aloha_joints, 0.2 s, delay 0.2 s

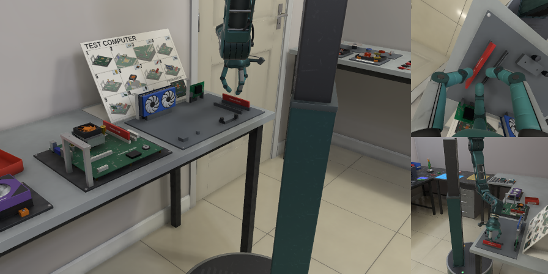R joints 73 17 77 -29 -66 -131, 160 -445 73, 0 0 -100, 47 89 0, 29, tips 0 -23 152, 20 11 152, -20 11 152. Torso joints 806. Base. Camera -83 1042 579, 21 -88 -43, -97 -25 2
[1.281, 0.301, 1.346, -0.515, -1.161, -2.279, 0.20, 0.000, -0.023, 0.152, 0.020, 0.011, 0.152, -0.020, 0.011, 0.152, 0.806, 0.000, 0.000, 0.000]

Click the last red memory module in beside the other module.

[1.281, 0.294, 1.322, -0.521, -1.133, -2.251, 0.20, 0.000, -0.023, 0.152, 0.020, 0.011, 0.152, -0.020, 0.011, 0.152, 0.806, 0.000, 0.000, 0.000]
